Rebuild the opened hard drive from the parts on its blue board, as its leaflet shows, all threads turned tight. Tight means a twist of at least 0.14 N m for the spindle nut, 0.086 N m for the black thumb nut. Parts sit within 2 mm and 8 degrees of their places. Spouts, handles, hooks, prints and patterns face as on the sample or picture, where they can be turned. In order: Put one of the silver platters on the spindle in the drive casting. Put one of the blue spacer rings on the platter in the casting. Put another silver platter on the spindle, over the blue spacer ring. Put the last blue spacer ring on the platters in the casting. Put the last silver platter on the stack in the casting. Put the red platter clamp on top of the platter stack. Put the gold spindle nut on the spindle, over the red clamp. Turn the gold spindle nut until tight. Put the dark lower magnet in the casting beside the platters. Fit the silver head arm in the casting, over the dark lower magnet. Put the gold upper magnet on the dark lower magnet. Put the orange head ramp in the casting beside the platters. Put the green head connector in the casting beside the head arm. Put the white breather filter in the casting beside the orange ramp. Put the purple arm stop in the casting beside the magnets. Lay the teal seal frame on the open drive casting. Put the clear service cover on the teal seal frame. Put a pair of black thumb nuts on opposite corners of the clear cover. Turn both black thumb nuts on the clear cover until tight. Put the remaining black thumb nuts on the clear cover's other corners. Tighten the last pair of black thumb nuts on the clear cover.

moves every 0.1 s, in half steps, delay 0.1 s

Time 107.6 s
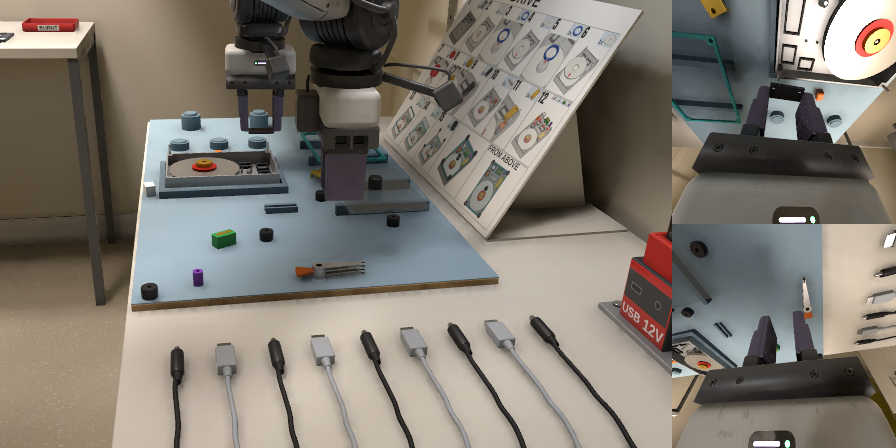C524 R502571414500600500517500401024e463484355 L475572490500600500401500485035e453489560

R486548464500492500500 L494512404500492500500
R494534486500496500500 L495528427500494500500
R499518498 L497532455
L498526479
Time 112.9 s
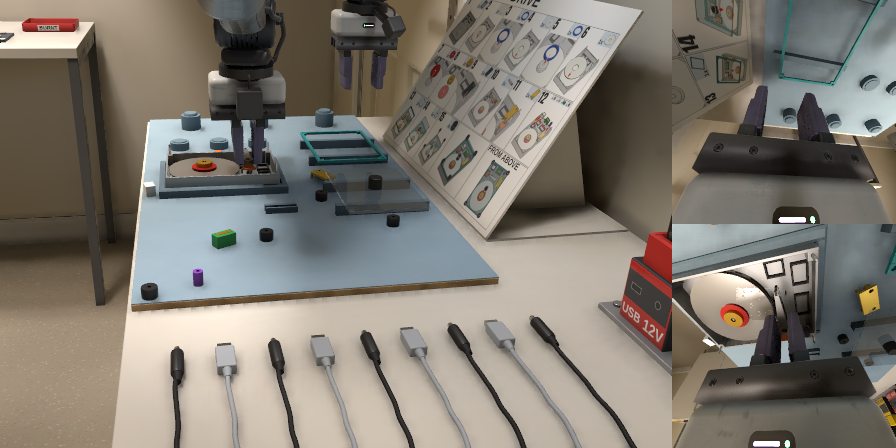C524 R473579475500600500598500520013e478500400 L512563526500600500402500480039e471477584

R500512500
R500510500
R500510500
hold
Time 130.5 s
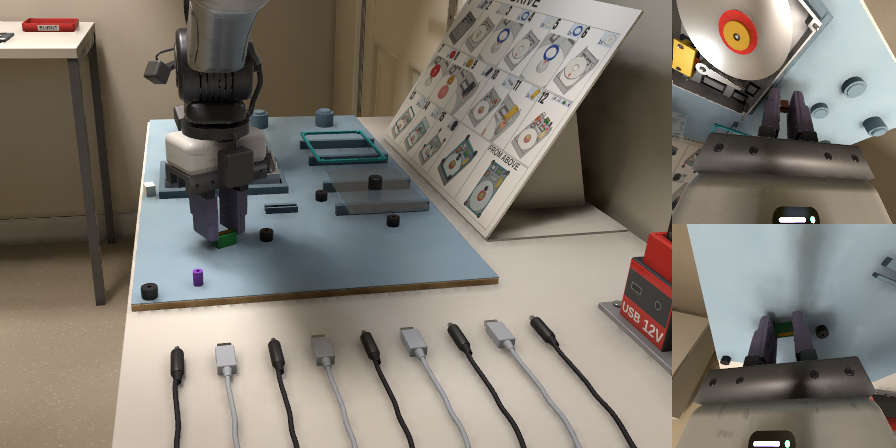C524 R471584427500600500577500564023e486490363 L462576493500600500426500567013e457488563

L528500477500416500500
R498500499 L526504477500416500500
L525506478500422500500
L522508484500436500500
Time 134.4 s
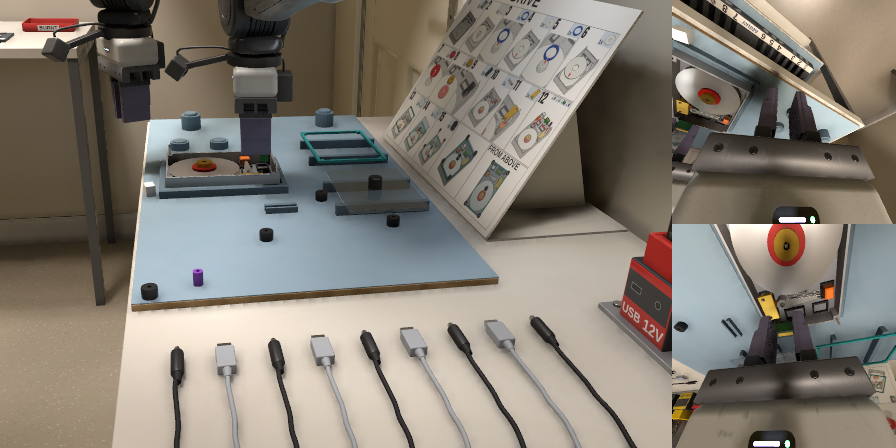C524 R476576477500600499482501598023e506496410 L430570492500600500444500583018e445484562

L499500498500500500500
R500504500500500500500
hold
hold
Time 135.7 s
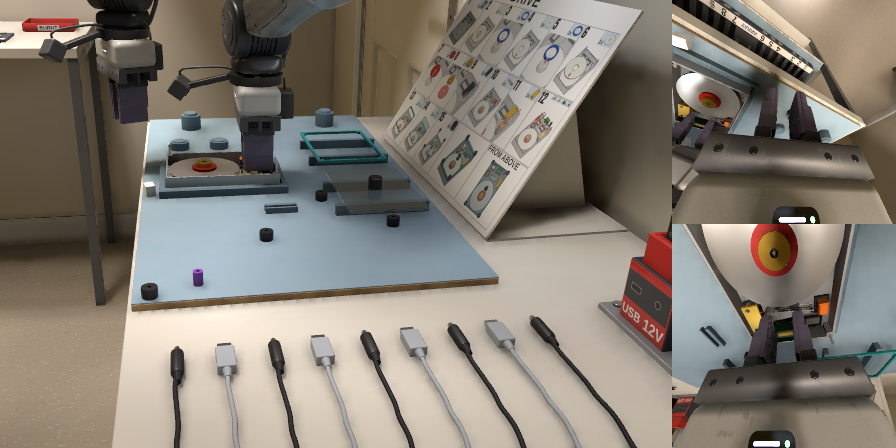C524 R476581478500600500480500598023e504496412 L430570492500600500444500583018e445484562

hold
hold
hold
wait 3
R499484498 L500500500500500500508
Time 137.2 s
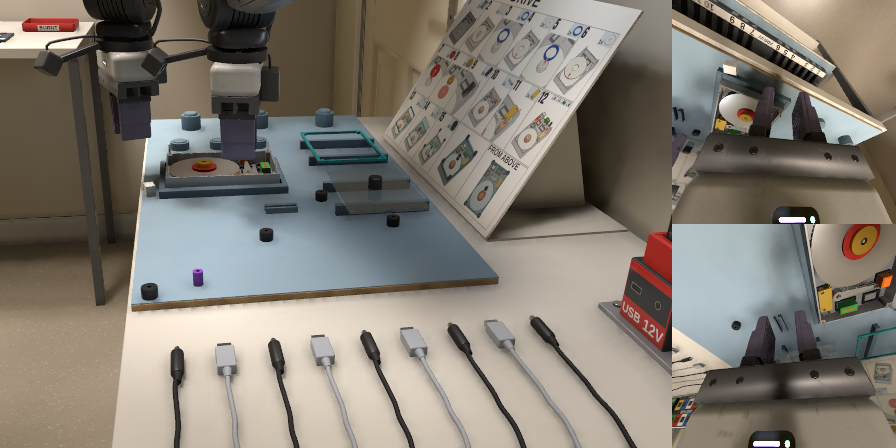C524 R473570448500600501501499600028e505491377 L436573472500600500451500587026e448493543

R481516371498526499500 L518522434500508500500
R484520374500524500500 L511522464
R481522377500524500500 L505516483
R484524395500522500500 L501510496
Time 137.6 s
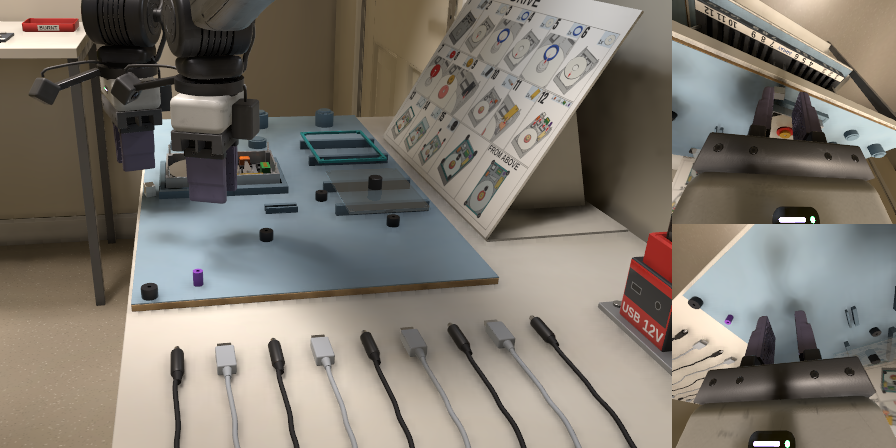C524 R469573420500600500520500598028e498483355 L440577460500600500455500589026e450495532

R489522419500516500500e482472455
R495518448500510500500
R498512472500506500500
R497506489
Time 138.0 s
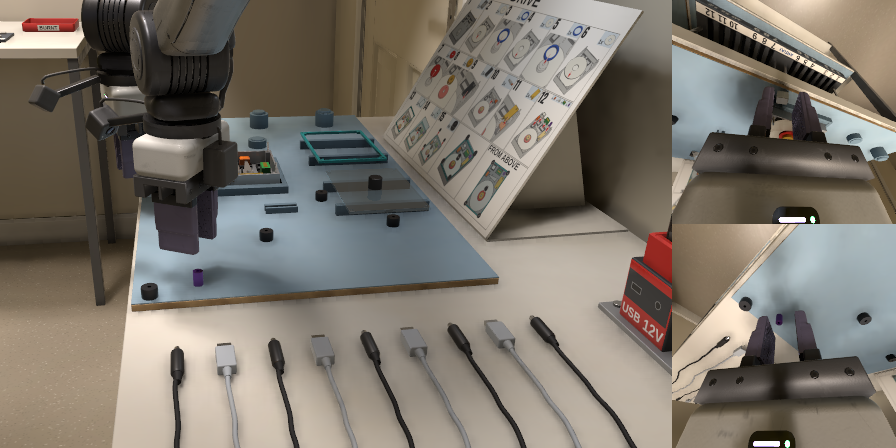C524 R467578404500600500530500595028e495479348 L440578460500600500455500589026e450495532

R499502498
hold
hold
R500516500500500500492 L500514500
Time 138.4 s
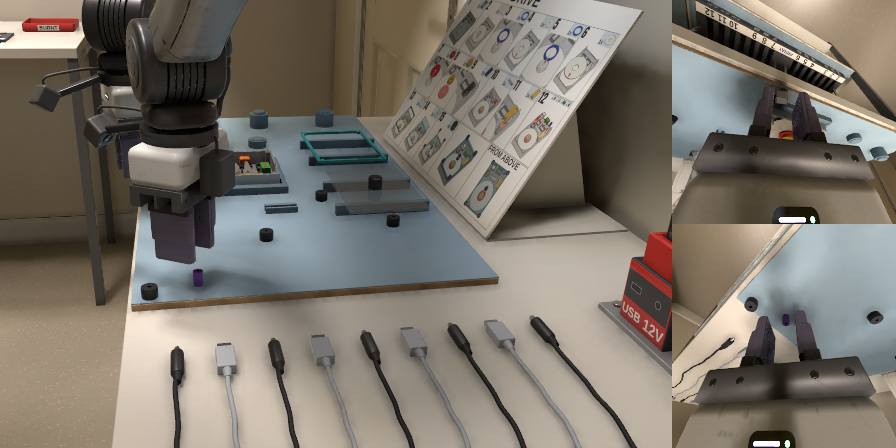C524 R467578403500600500531500595028e495479348 L440578460500600500455500589026e450495532

R502528501 L500528500500502500500
R502528501 L502528501
R502518499 L501518498
R500508500
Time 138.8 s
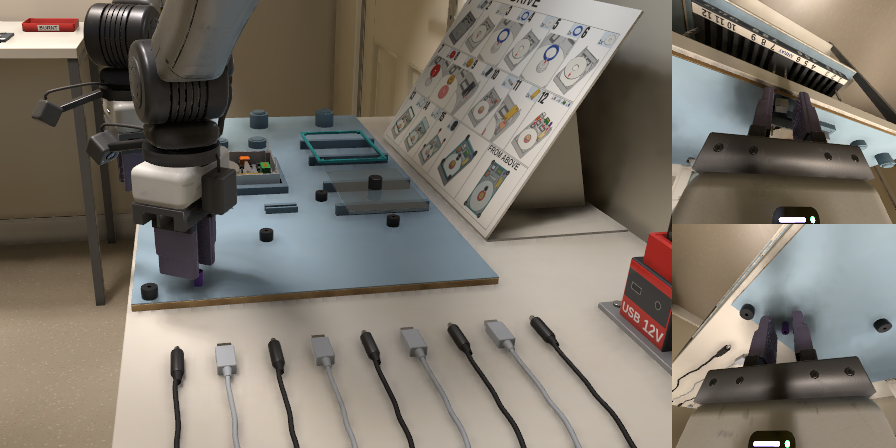C524 R467583403500600500531500595020e494481351 L440583460500600500456500590026e451496529

L500502500
hold
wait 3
R500500500500500500480 L498500499500500500487
hold
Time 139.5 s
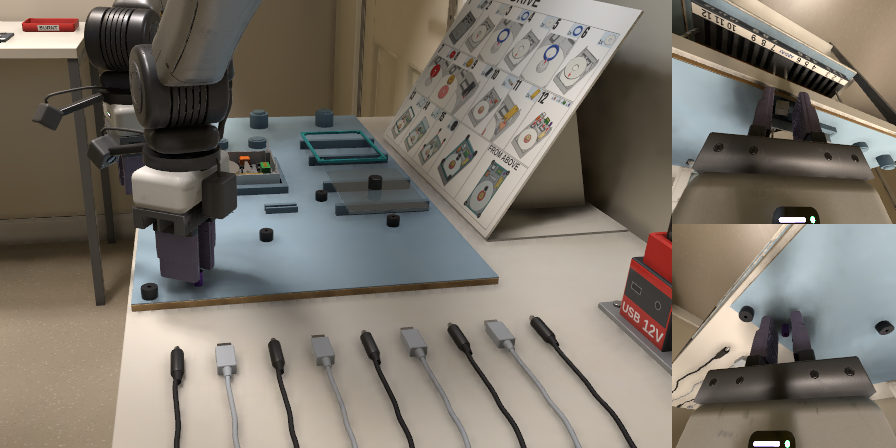C524 R467584403500600500531500595020e494481351 L440584460500600500456500590026e451496529

hold
hold
hold
hold
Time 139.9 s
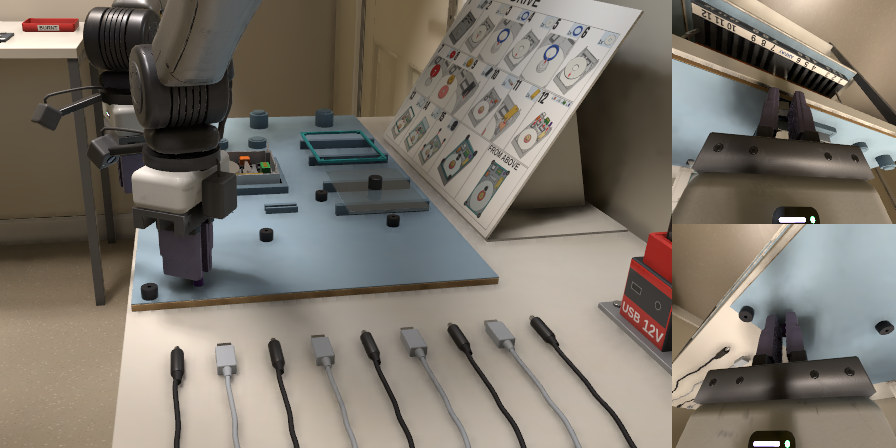C524 R467584403500600500531500595009e494481351 L440583460500600500456500590015e451496529

L500492500
L502478501500500500496
L506458506
L517434513500504500500
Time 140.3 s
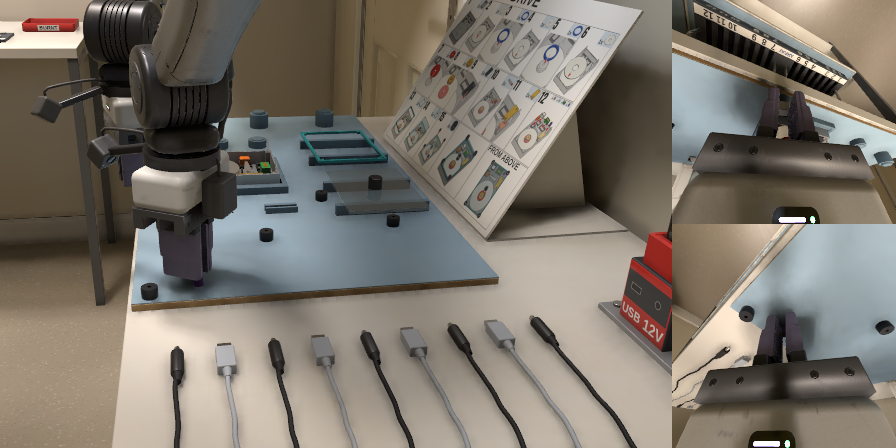C524 R467584403500600500531500595009e494481351 L440579460500600500456500590015e451495532

L537428530500508500500
L563438548500514500500
L581460564500518500500
L589482571500520500500
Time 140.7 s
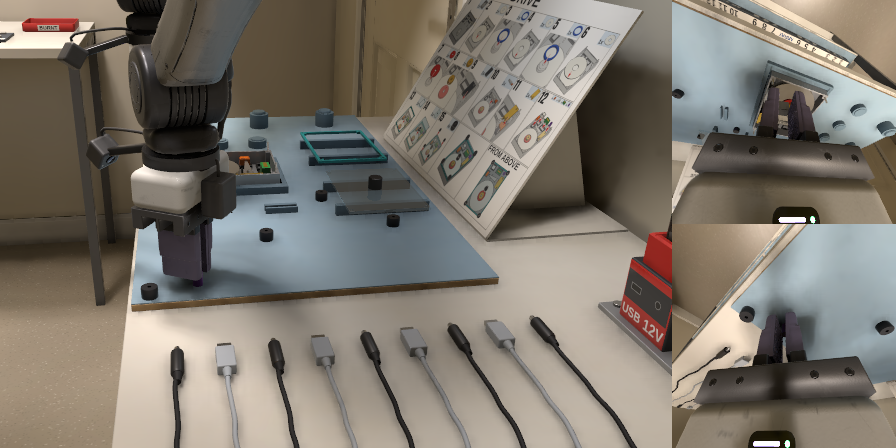C524 R467584403500600500531500595009e494481351 L452566469500600500464500593015e457494547

L589504571501520498500
L588526567501518498500
L575542556500516500500
L552552541500510500500
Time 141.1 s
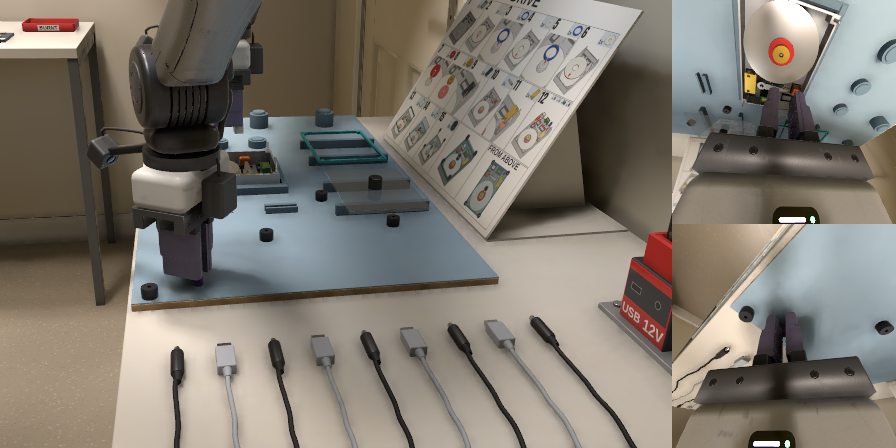C524 R467584403500600500531500595009e494481351 L470570483500600500477500597015e470493559

L528548523500506500500
L512534510
L504518501
L500508500
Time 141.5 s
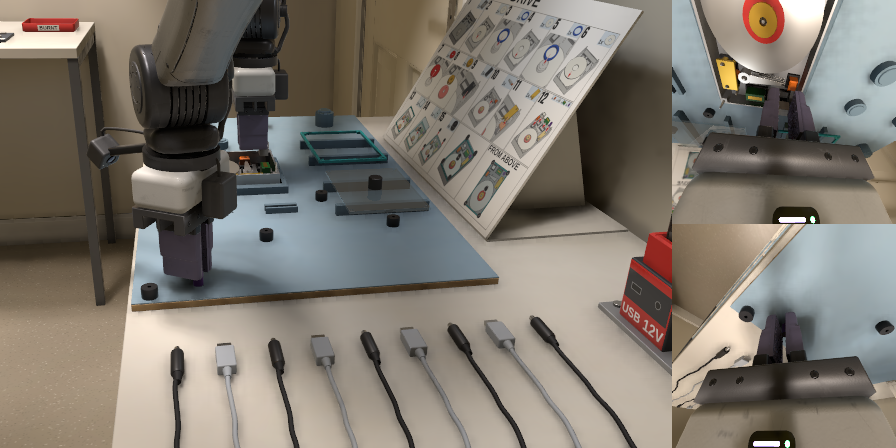C524 R467584403500600500531500595009e494481351 L474578487500600500480500598015e473493559

hold
hold
hold
L498510499
L498518499
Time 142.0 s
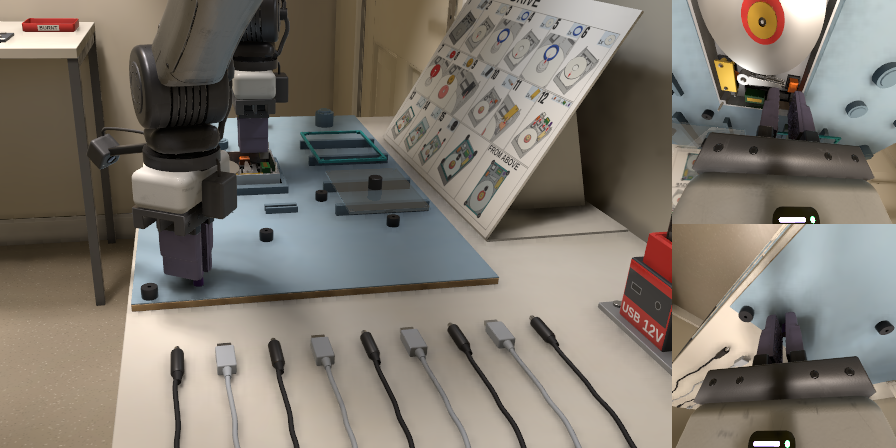C524 R467584403500600500531500595009e494481351 L474578487500600500480500598015e473493558

L498516499
L500510500
hold
hold
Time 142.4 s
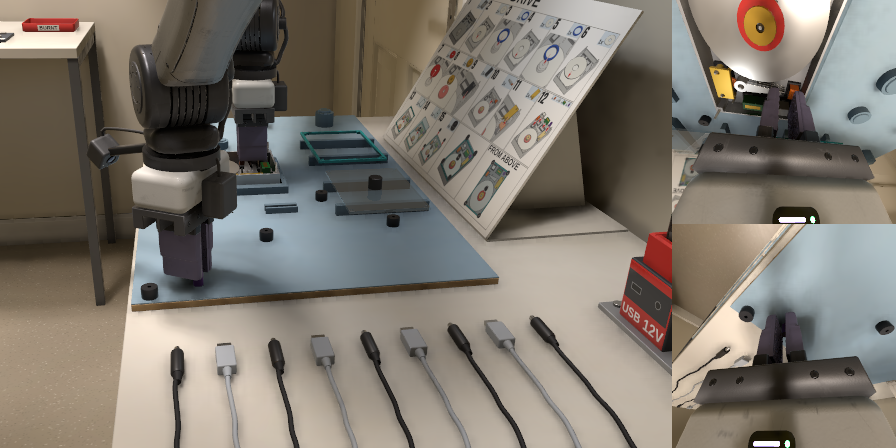C524 R467584403500600500531500595009e494481351 L473581487500600500480500598015e473494557

hold
L500500500500500500510
L500500500500500500503
hold
hold
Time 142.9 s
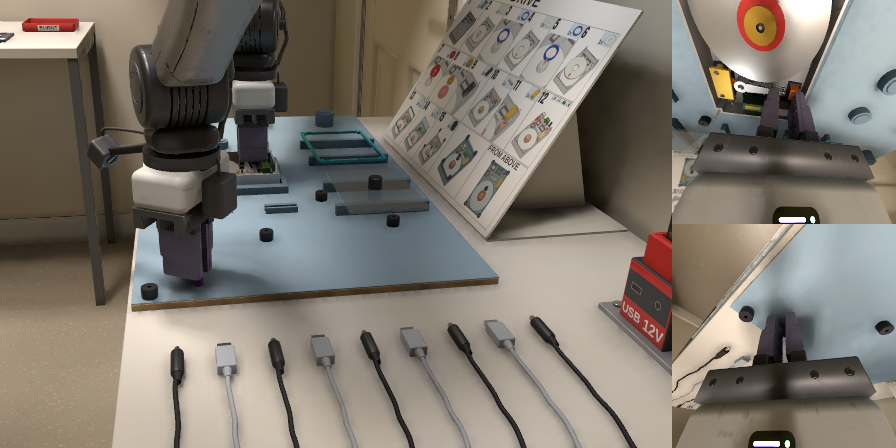C524 R467584403500600500531500595009e494481351 L474581486500600500480500598023e473494557

hold
hold
hold
L500500500
hold
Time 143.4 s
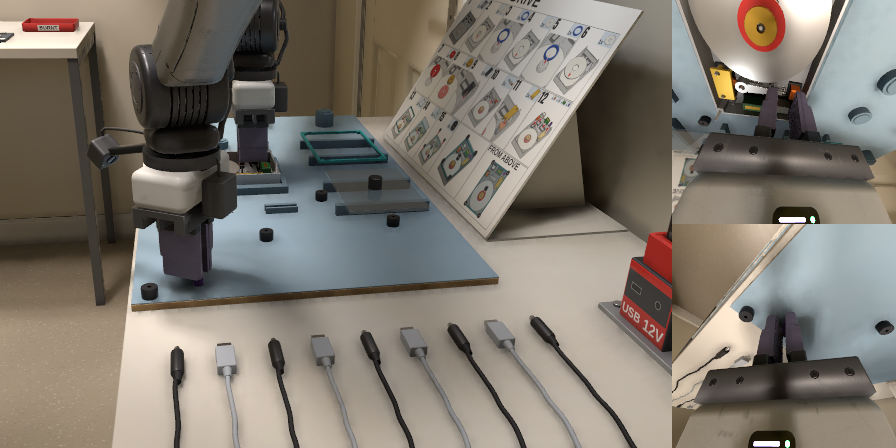C524 R467584403500600500531500595009e494481351 L473581487500600500480500598018e473494557

hold
R501484504 L500486500500500500496
R502468513500506500500 L503468503500498500500
R508458542500518500500 L519450512500480500500
R516456576500532500500 L537442522500460500500
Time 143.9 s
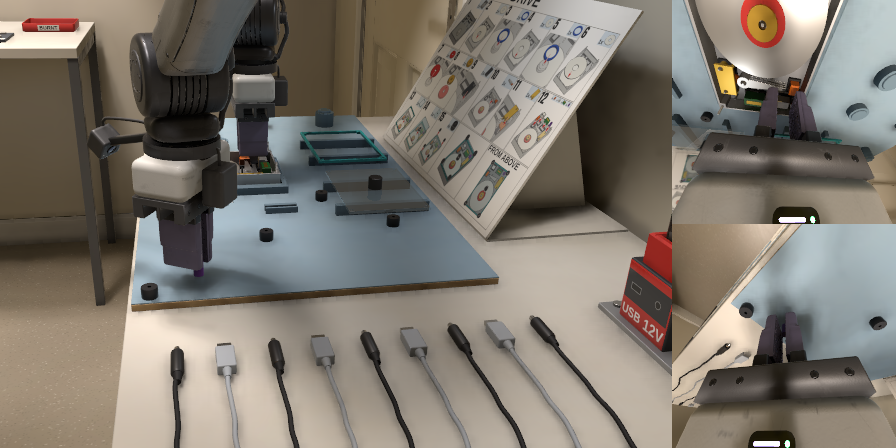C524 R467579405500600500534500594009e494480350 L474577487500600500478500597018e473492561

R520458605500542500500 L557454534502440501500
R522466620500550500500e493540558 L571472541500426500500
R523474624500552500500e490544572 L576488544500420500500
R524480627500552500500e486546581 L580500547500418500500
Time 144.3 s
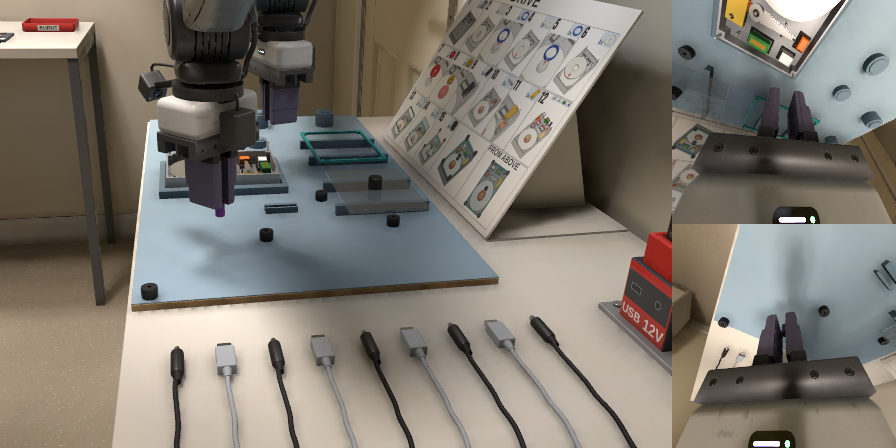C524 R472571428500600500563500578009e493488361 L487568494500600500436500577014e471488568

R525486625500552500500e479544588 L578508545500418500500
R525492623501552498500e475542595 L576514544501420498500
R525502625501554498500e473536603 L576518544501420498500
R523512622500552500500 L573524543500422500500
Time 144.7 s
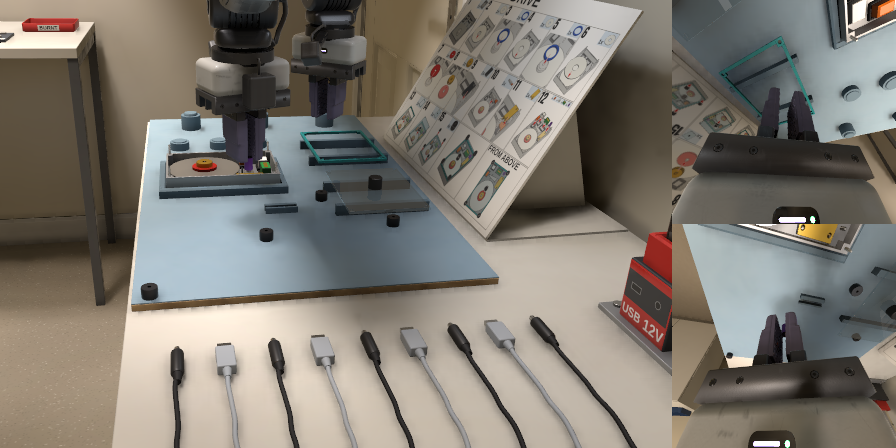C524 R477568455500600500588500548009e488497381 L504570504500600500404500527014e469488568

R520526600500542500500 L564526536500434500500
R514536571500530500500 L550526528500448500500
R508534536500516500500 L531522514500468500500
R504524514501506498500 L515518507500484500500
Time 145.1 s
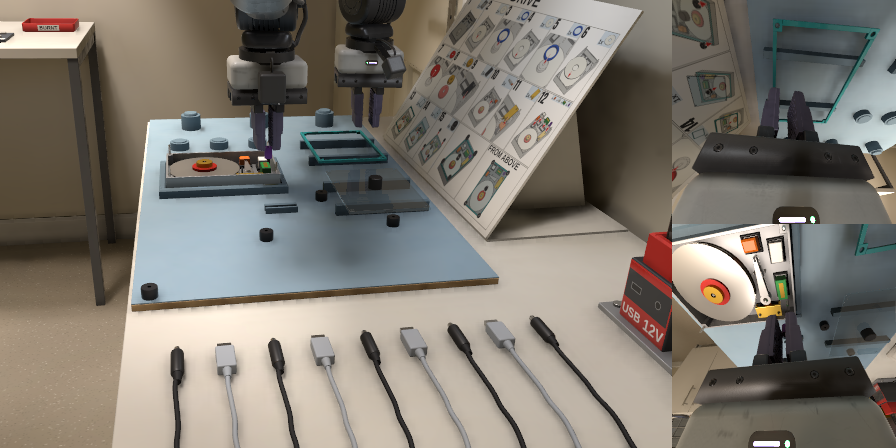C524 R481574474499600500598501521009e483500398 L516576511500600500402500481014e469490565

R501514502 L506510502
hold
hold
hold
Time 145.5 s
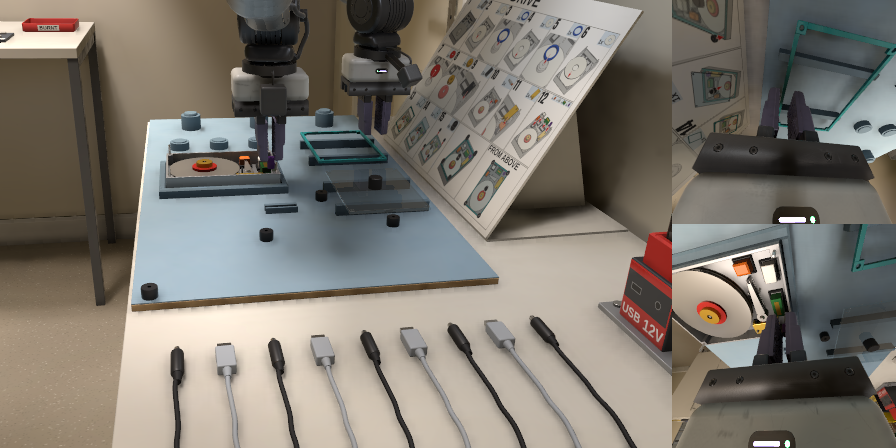C524 R481577475500600500598500520009e483500400 L517577512500600500403500477014e470490564

hold
hold
R501508498 L500514500
R501514498 L500528500502500499500
R500512500 L501528498
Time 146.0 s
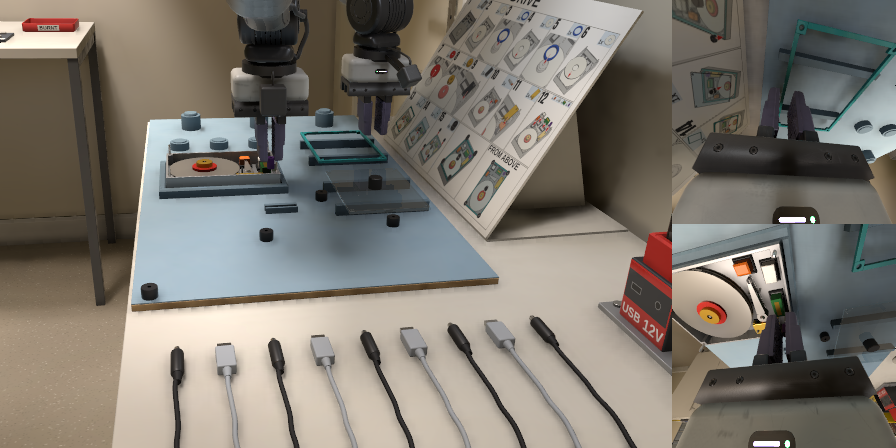C524 R481578475500600500598500520009e483500400 L517579512500600500403500477014e470491563

R499508502 L501518498500500500500
R500506500 L500508500
R500506500
R498504499499500502500 L500500500
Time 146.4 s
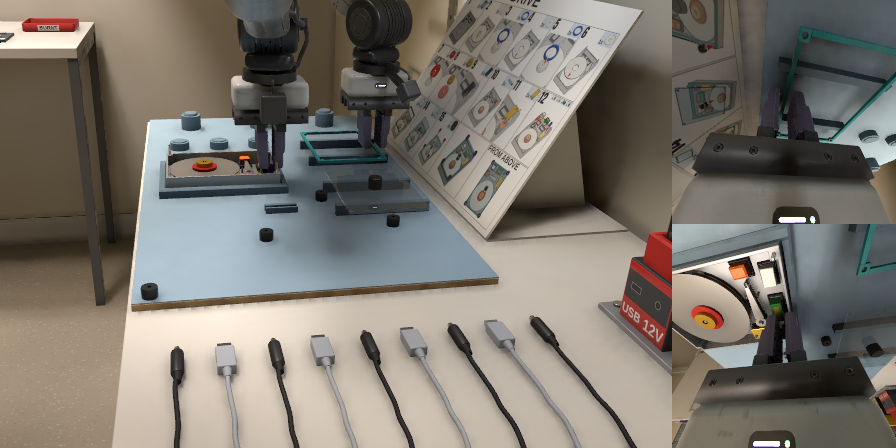C524 R481580475500600500598500520009e483500401 L517583512500600500403500477014e471491561

hold
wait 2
R500500500500500500510 L500500500500500500486
R500500500500500500507
hold
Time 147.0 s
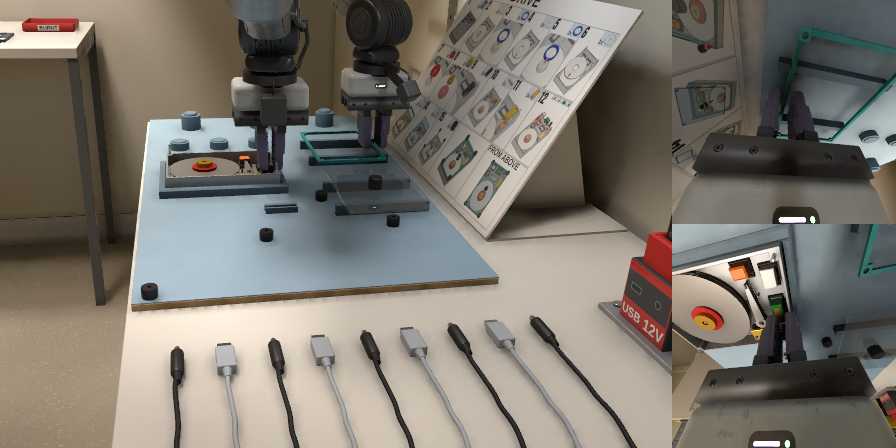C524 R481580475500600500598500520009e483500401 L517583512500600500403500477014e471491561

hold
hold
hold
hold
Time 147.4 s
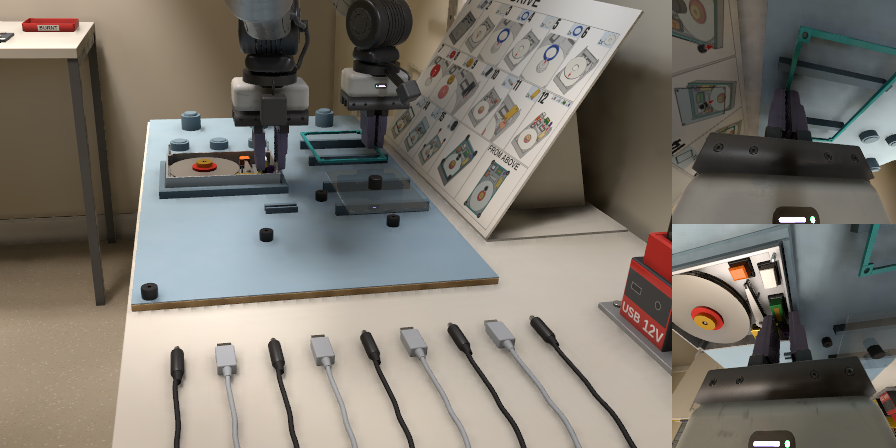C524 R481580475500600500598500520016e483500401 L517583512500600500403500477003e471491561

R500494500
R500488500
R501490498
hold
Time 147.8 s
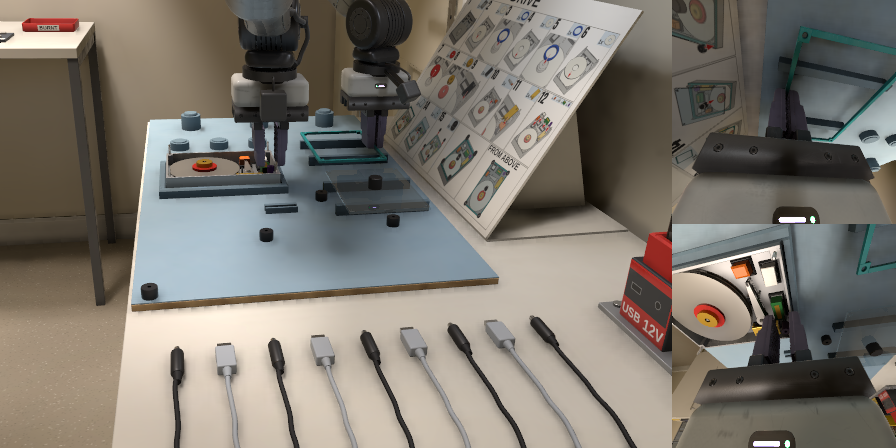C524 R481578475500600500598500520016e483500400 L517583512500600500403500477003e471491561

hold
hold
R500500500500500500485
hold
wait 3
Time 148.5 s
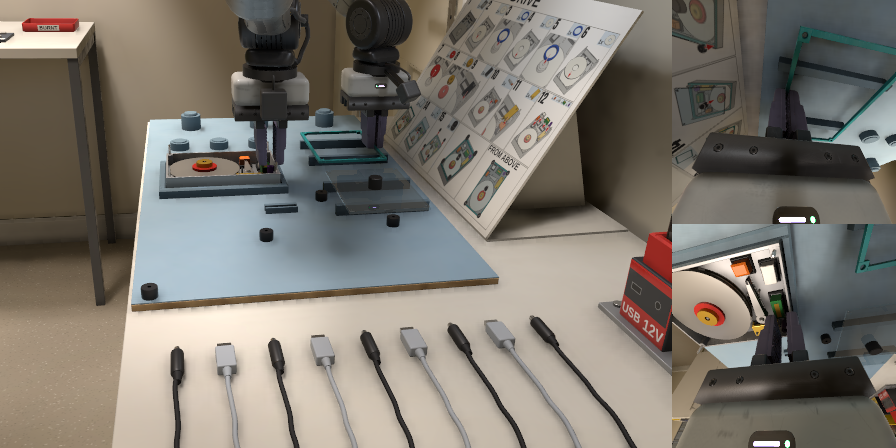C524 R481578475500600500598500520002e483500400 L517583512500600500403500477003e471491561

hold
R497502503
R492502506
R491504508
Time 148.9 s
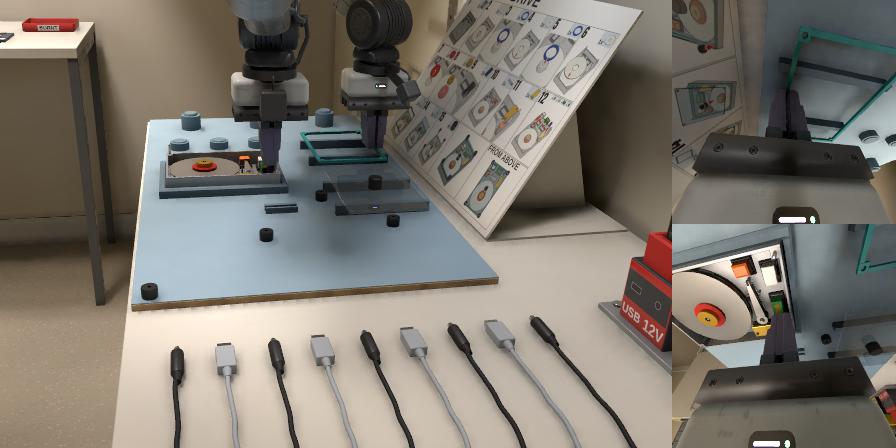C524 R480579475500600500598500520000e483500401 L517583512500600500403500477003e471491561

R494508505
R499512502
R500514500
R501516498
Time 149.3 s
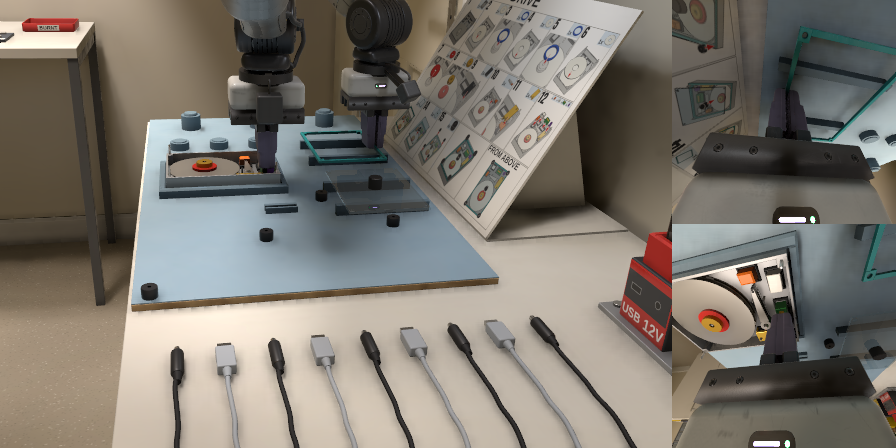C524 R479581476500600500598500520000e482500402 L517583512500600500403500477003e471491561

R501518498
R501520498
R501522498
R501526498
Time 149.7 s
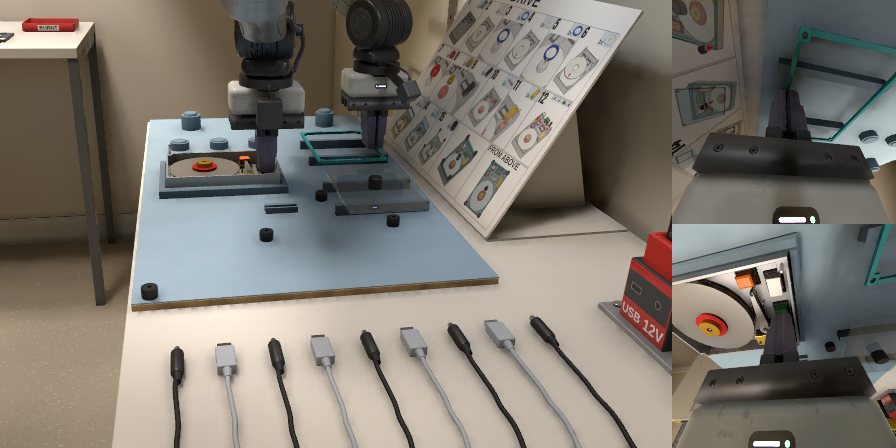C524 R479582476500600499598500520000e482500403 L517583511500600500403500477003e471491561

hold
hold
R501514498
R501502498
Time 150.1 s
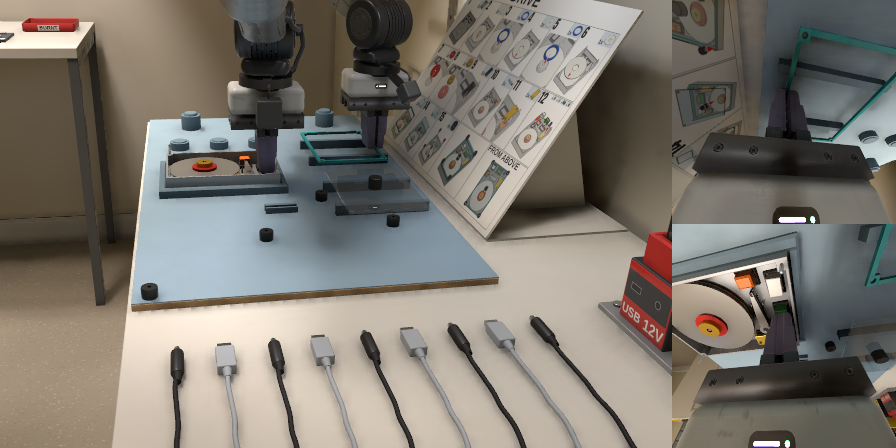C524 R479582476500600499598500520000e482500403 L517583511500600500403500477003e471491561

R501490498
R501480498
R502484499
R502494501
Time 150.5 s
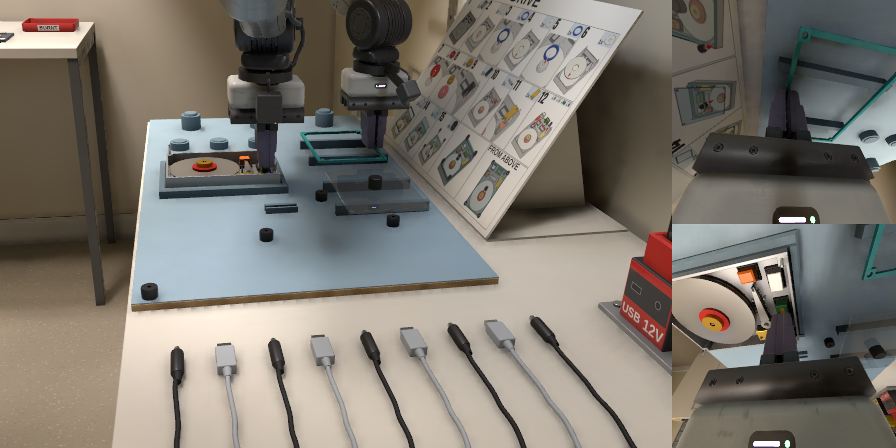C524 R480579476500600499598500520000e482500401 L517583512500600500403500477003e471492562

hold
hold
R504484493500502500500 L497486497500502500500
R510470480500508500500e508498467 L492470491500508500500
R523462453500520500500e508494440 L469464472500528500500
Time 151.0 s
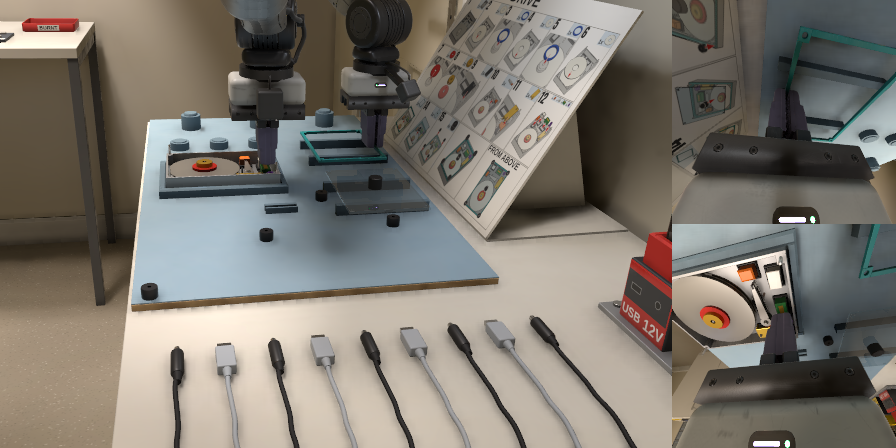C524 R480576475500600500598500519000e483500398 L517581511500600500402500478003e470491563

R534462429500532500500e502488419 L446464450500548500500
R541466408500542500500e496482405 L427472432500564500500
R548470398500546500500 L420482427500572500500
R552476392500548500500 L416488424499574502500
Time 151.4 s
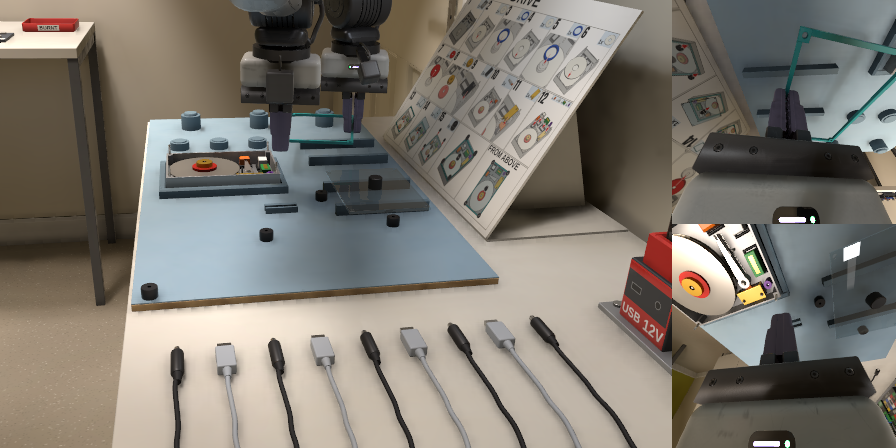C524 R488569459500600500600500494000e482496379 L504574500501600501401500516003e468491563

R552480390500550500500 L417492422499576502500
R552484390498550499500 L415496422500576500500
R554488393498550499500 L417500422500576500500
R553490395500550500500 L417502422499574502500
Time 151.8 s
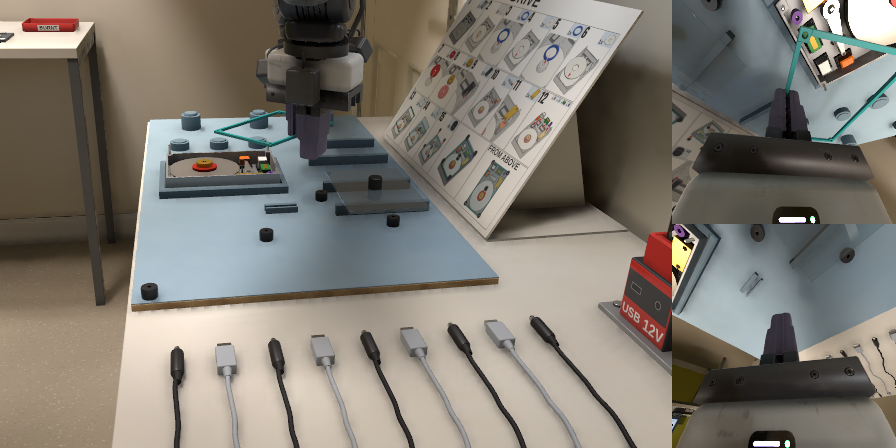C524 R499564436500600500591500459000e479489360 L486572484501600500426500567003e470494555

R551492394500548500500 L418504425499572502500
R543496408500540500500 L429506437500562500500
R534500429500532500500 L444508450500550500500
R524504455500522500500e505480476 L464508468500534500500
